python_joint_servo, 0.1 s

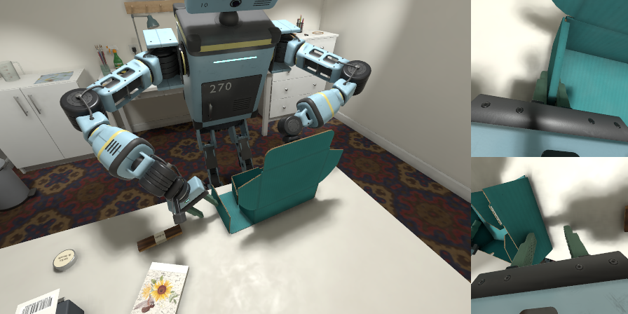R joints 100 54 -99 90 -66 56 -158, 503 -242 840, -4 53 -85, 1 -85 -53, 50. L joints 102 29 -110 111 -141 74 -79, 502 116 824, 52 5 -85, 8 -100 -1, 9. Torso joints 442. Base. Camera 953 -305 1391, -74 27 -62, 36 93 -2
right.servo_j([1.737, 0.945, -1.729, 1.571, -1.154, 0.974, -2.756])
right.gripper.move(0.050)
left.servo_j([1.789, 0.509, -1.927, 1.943, -2.464, 1.298, -1.372])
left.gripper.move(0.009)
torso.move(0.442)
base.move(0.000, 0.000, 0.000)

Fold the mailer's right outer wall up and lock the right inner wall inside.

right.servo_j([1.792, 0.859, -1.787, 1.598, -1.300, 0.965, -2.573])
left.servo_j([1.763, 0.506, -1.954, 1.934, -2.535, 1.273, -1.358])
left.gripper.move(0.006)
